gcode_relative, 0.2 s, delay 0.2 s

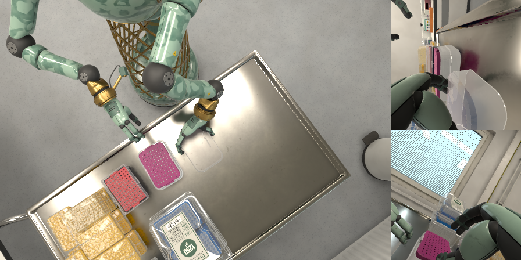R 414 97 974, 33 58 -74, 71 37 60, 42, tips 13 12 105, 18 67 105, 4 67 105. L 418 263 877, 55 33 -76, -60 80 -8, 81, tips 12 18 99, 17 -96 100, 3 -94 102. Camera 472 277 1887, -9 -2 -100, -17 99 -1

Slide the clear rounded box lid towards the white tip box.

T1 G91 G1 X-0.5 Y0.1 Z0.2 A0.0 B0.0 C0.0 S42.3
T2 G91 G1 X-0.3 Y0.0 Z0.4
T2 M100 (thumb) -0.1 -1.0 0.8
T2 M100 (index) -0.4 -0.2 -0.1
T2 M100 (middle) 0.0 1.4 1.0
